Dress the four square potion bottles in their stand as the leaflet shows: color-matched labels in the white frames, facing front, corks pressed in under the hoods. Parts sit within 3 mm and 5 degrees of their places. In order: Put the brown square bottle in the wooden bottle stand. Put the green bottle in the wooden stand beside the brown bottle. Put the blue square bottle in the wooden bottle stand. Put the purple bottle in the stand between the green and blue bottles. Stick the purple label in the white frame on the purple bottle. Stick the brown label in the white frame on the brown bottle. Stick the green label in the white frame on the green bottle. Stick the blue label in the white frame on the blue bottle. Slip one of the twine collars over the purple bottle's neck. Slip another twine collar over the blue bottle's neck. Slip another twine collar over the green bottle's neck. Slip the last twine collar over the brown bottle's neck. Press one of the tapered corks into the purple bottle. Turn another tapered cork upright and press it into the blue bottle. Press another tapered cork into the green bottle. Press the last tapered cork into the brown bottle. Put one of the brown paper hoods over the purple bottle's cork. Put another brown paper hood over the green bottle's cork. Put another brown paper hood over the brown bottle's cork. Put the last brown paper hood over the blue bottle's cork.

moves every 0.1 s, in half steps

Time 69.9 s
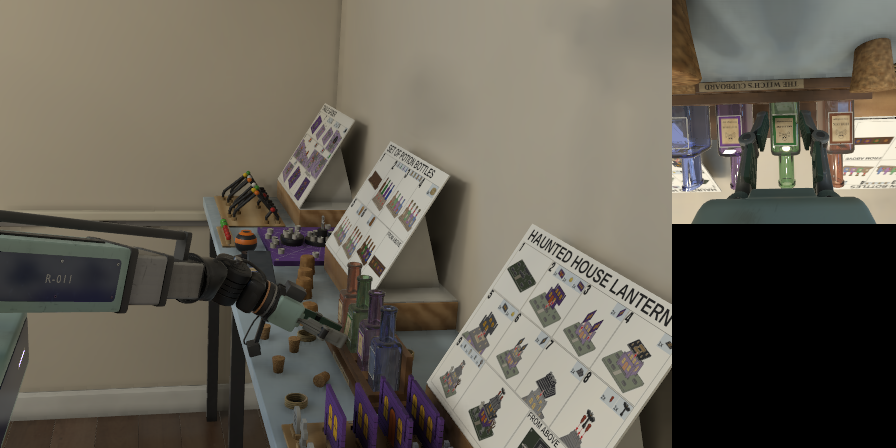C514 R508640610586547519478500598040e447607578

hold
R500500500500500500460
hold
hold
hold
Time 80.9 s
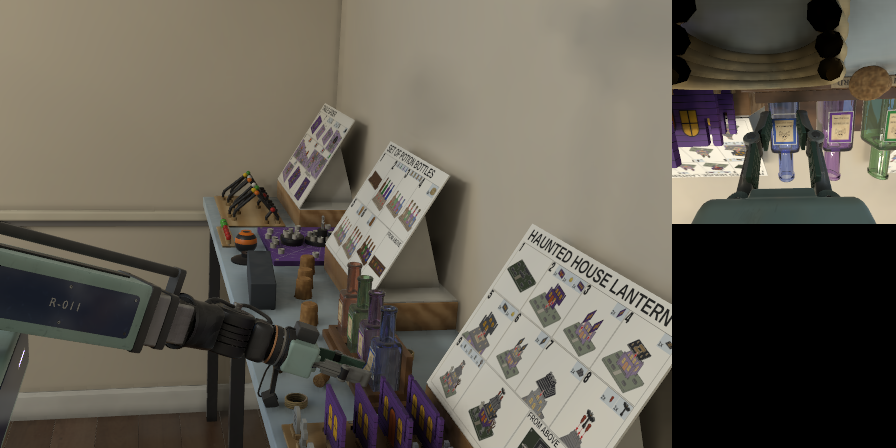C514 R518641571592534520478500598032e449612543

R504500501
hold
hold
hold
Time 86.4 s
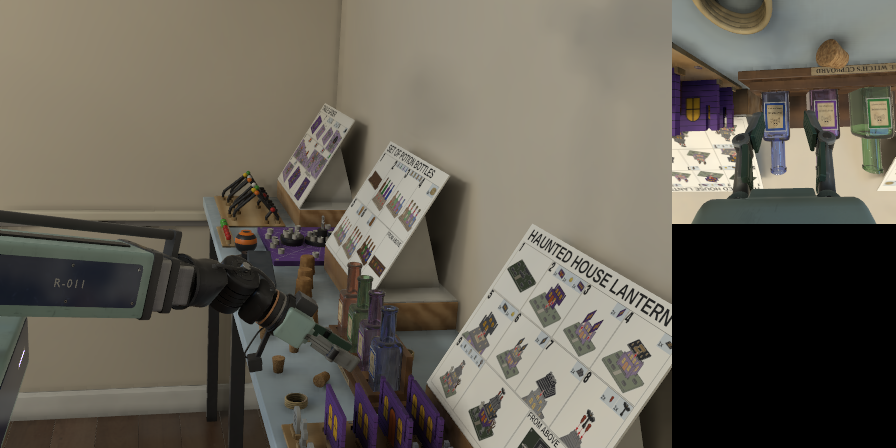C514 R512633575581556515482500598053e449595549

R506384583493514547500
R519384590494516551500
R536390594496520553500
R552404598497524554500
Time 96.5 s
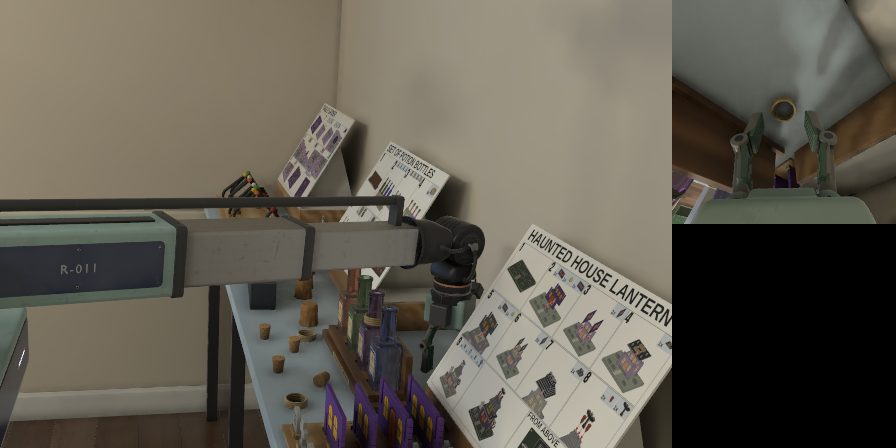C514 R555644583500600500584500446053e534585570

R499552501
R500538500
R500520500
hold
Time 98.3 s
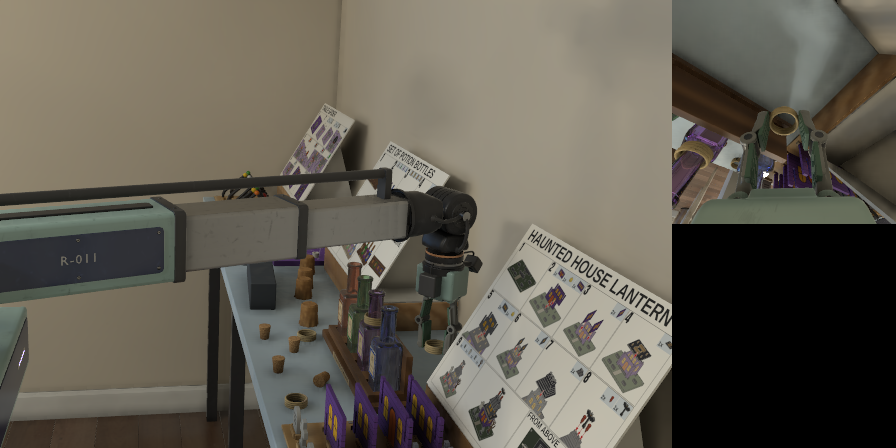C514 R550627581500600500576500435037e528571567

R426352474500546500500
R416374471500546500500
R412402469500546503500
R424450474500536503500
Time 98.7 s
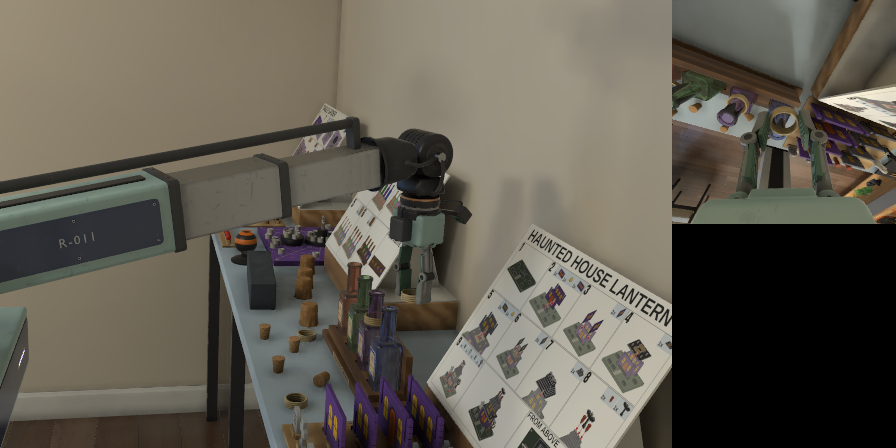C514 R537605576501600500556500417037e516551563

R444490482500526503500
R468512490
hold
R496504499500502500500
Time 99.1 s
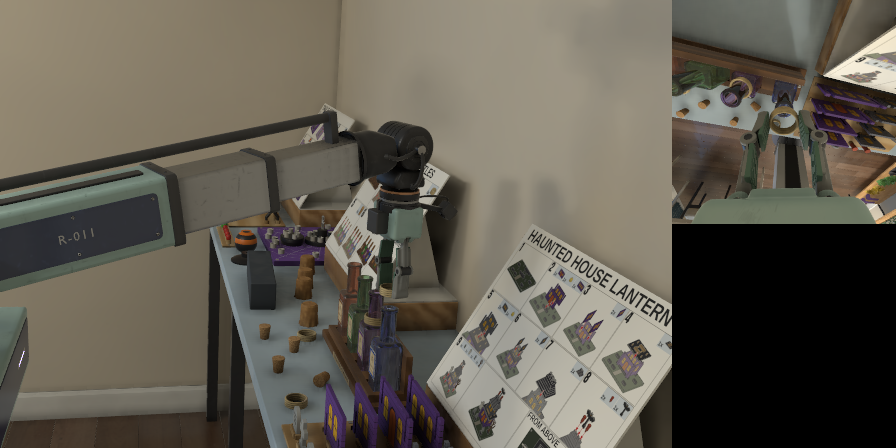C514 R530604574499600500546500411037e509551560

R500500500
hold
hold
R500504500
R501510501
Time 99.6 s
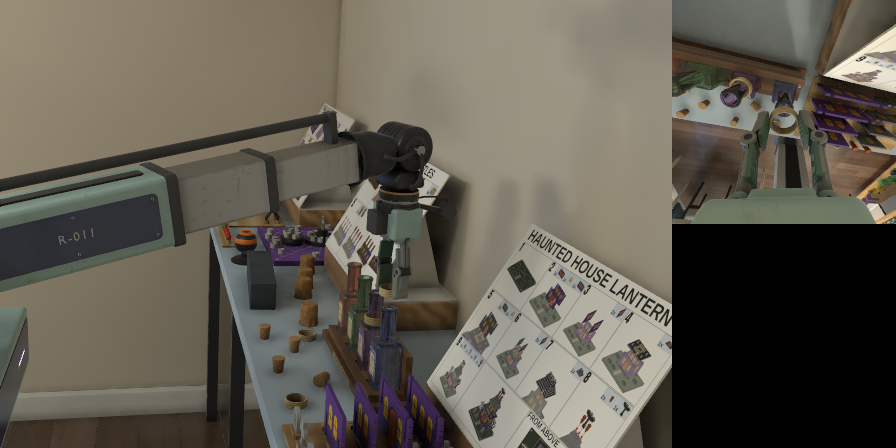C514 R530604574500600500546500411037e509551560

R501520501
R500528500
R500536500
R500540500
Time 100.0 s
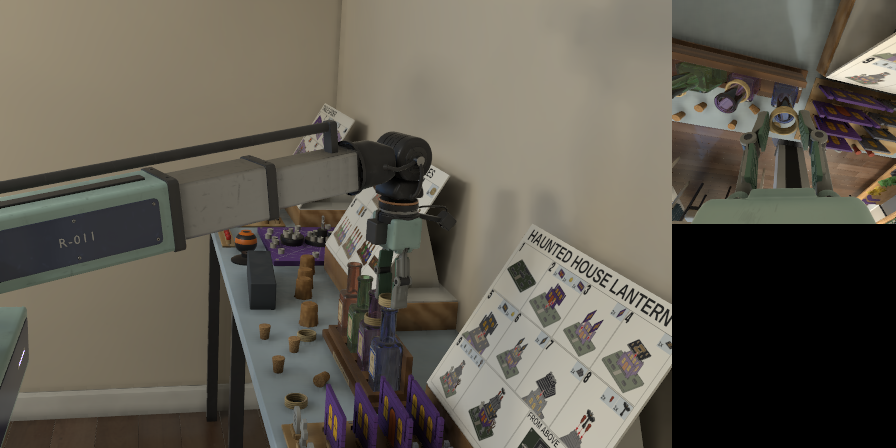C514 R530609574500600500546500411037e509554560

R500552500
R500560500
R499566499
R500562500
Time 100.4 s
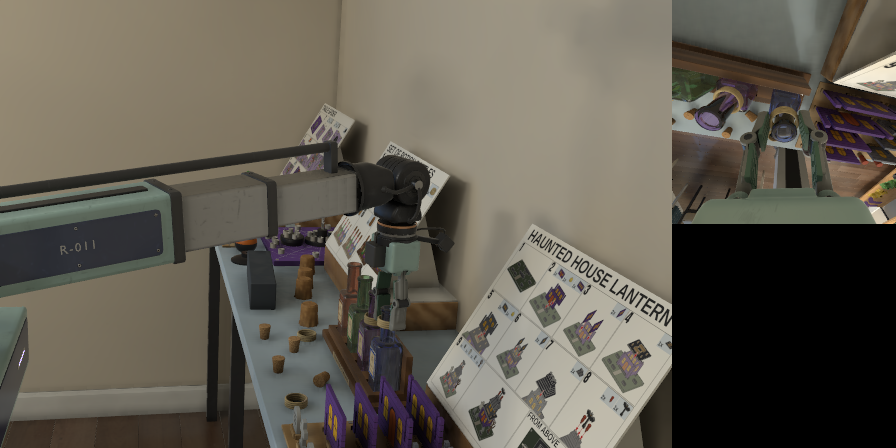C514 R530619574499600500546500411037e509562560

R500546500
R500530500
hold
hold
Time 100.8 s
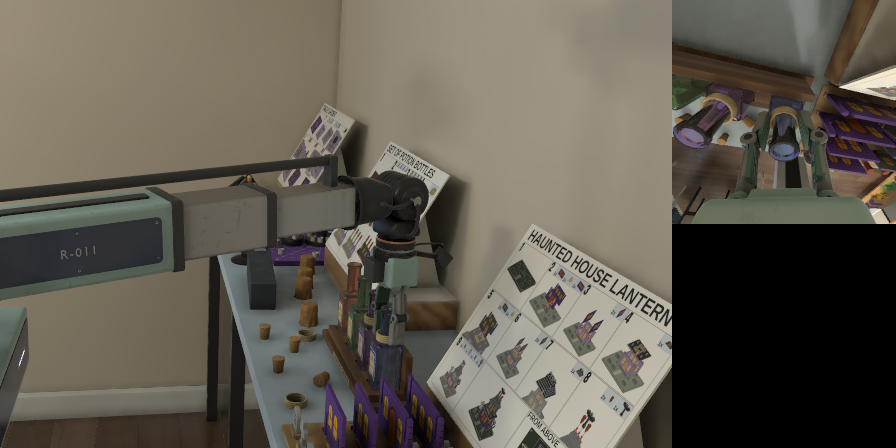C514 R530624574500600500546500411037e509568560

hold
R500502500500500500516
hold
hold
hold
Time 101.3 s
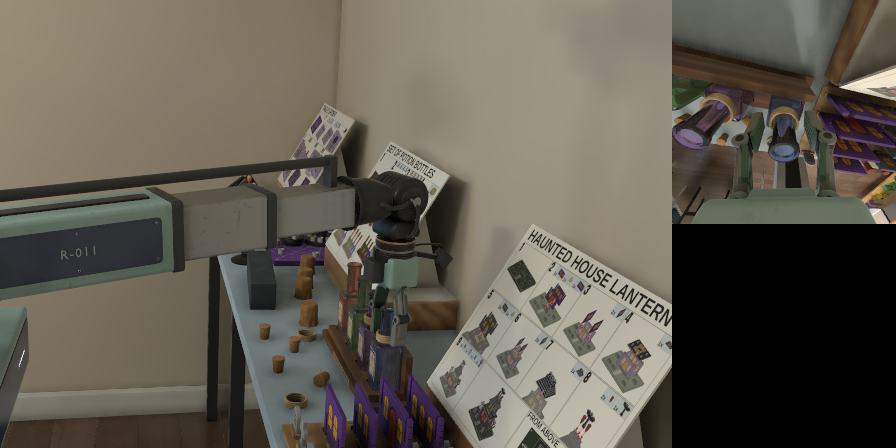C514 R530624574500600500546500411054e509568560

hold
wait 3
R494484497
R484472494500502500500
R452470481499506501500
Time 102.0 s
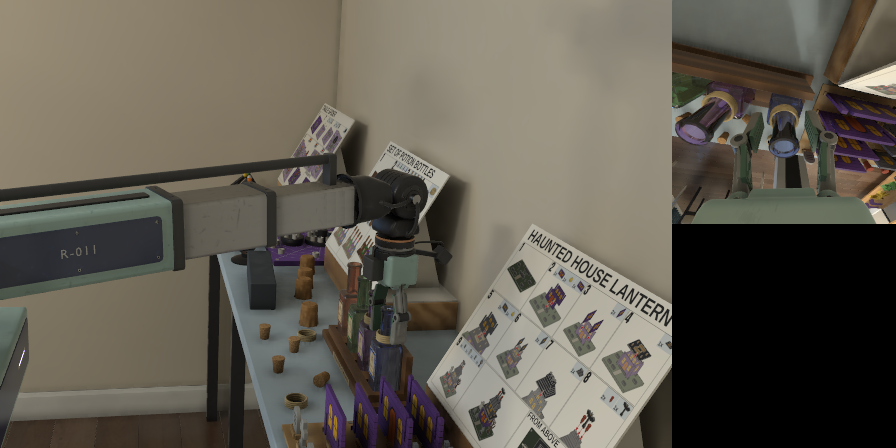C514 R529622573500600500546500411054e508566559

R416486471499512501500
R381520465499520501500
R359550468500528500500
R360580474500532500500
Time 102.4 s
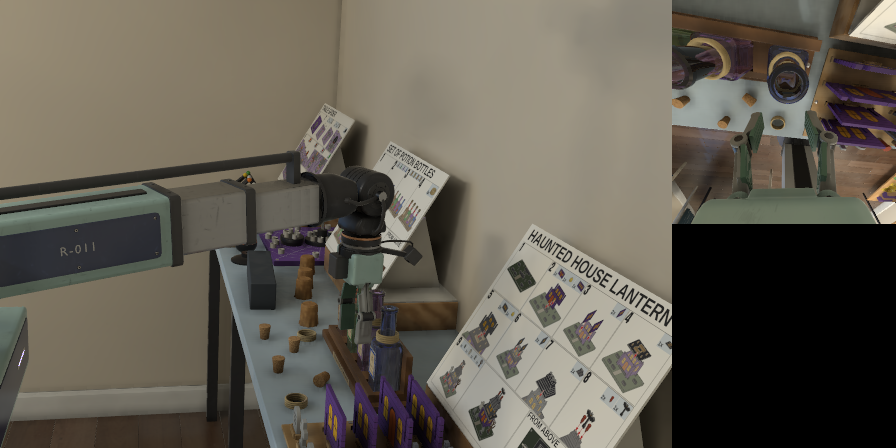C514 R512623568499600500537500407054e493567554

R373594477501530499500
R407588484501524499500
R441570490500516500500
R471542496500508500500
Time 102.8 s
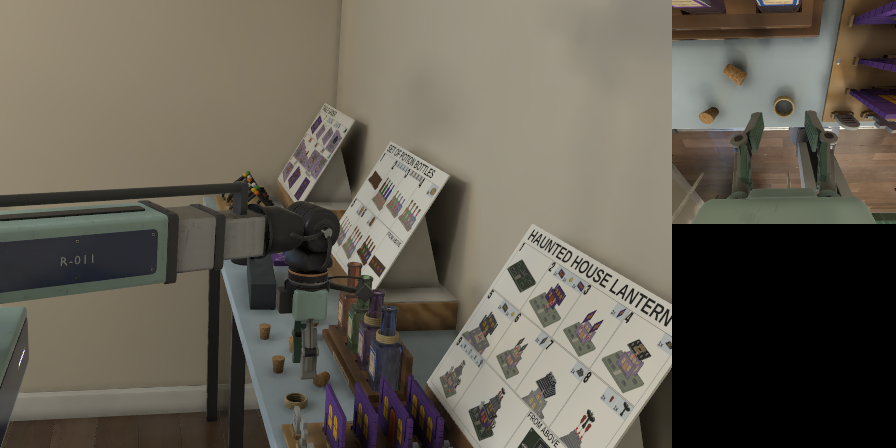C514 R495637565500600500523500403054e475579550

hold
hold
hold
hold
R500512500
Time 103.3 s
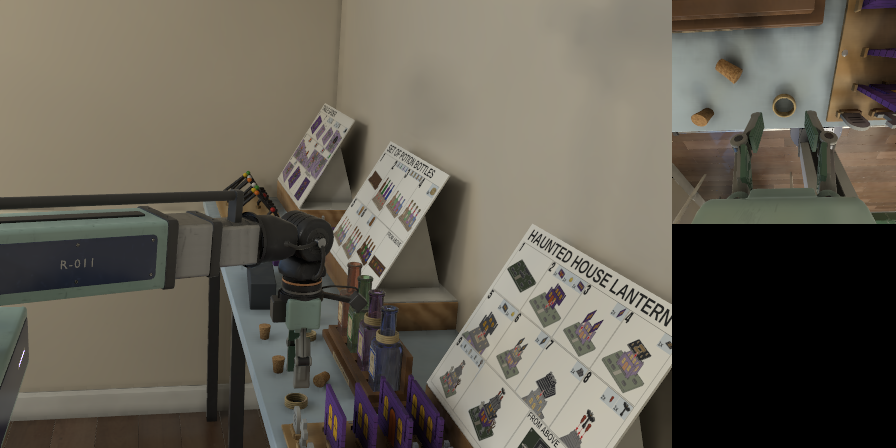C514 R494640565500600500522500402054e474581549

R500526500
R500544500
R500554500
R500550500
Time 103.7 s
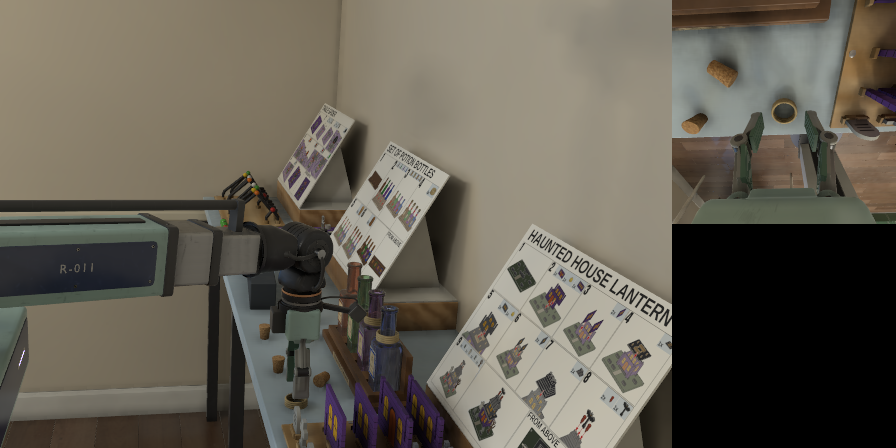C514 R494646565500600500522500402054e474586549

R500538500
R500520500
R500510500
hold
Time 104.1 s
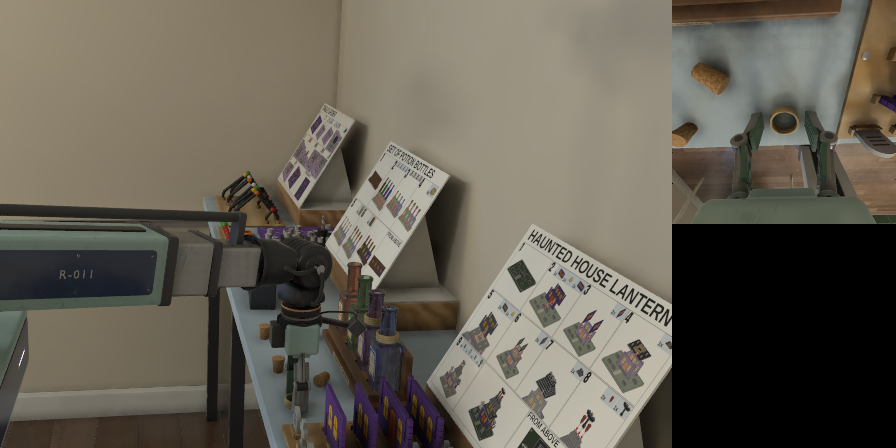C514 R493651565500600500522500402054e474590550

hold
hold
R500500500500500500480
hold
hold
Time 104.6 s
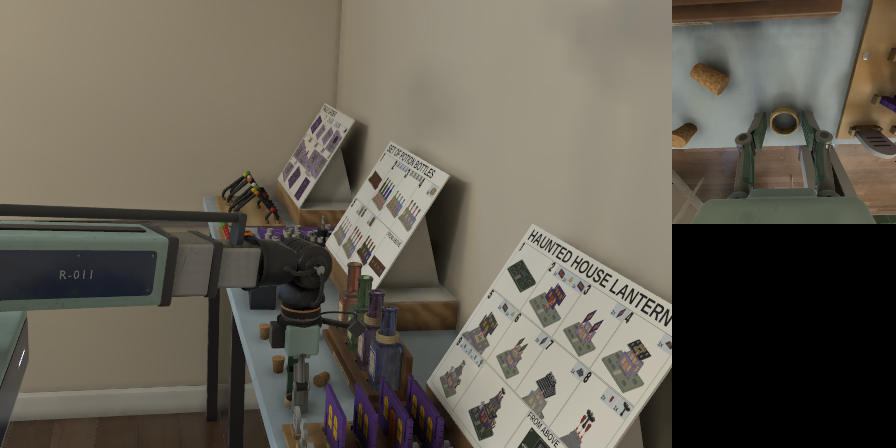C514 R494651565500600500522500402037e474590550

hold
R500496500
R501480501
R506458508
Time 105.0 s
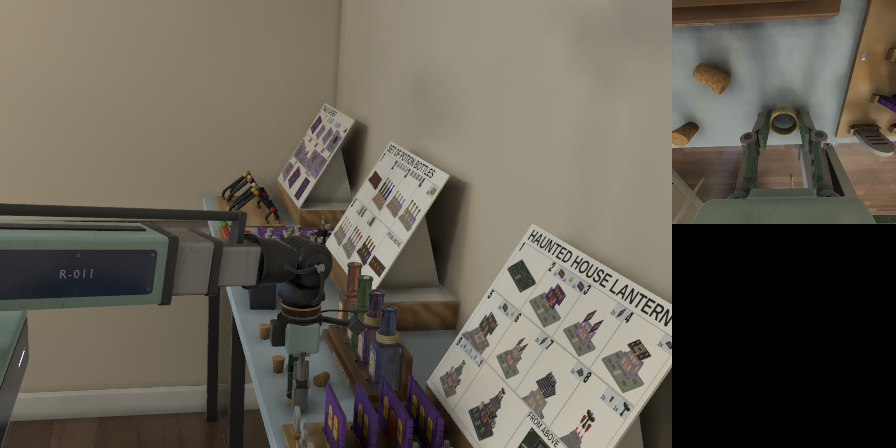C514 R494649565500600500522500402038e474590550

R517424529
R531398555
R545382581
R555378600
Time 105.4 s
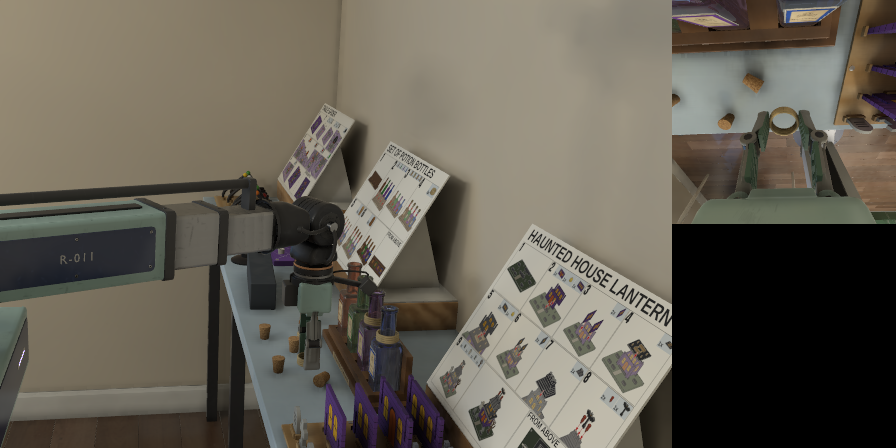C514 R499633574500600500522500402038e478578556

R561382609
R566384615
R566388618
R569394621
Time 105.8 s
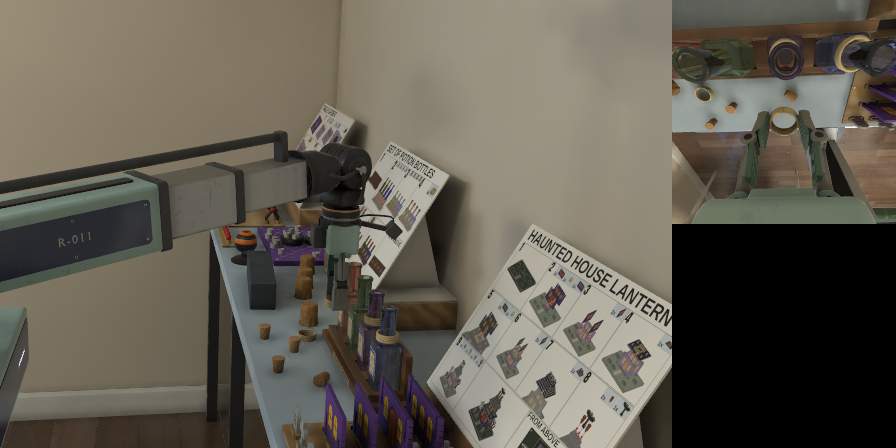C514 R509614593500600500522500402038e489561574

R569408618
R567426611
R554462586
R539494559
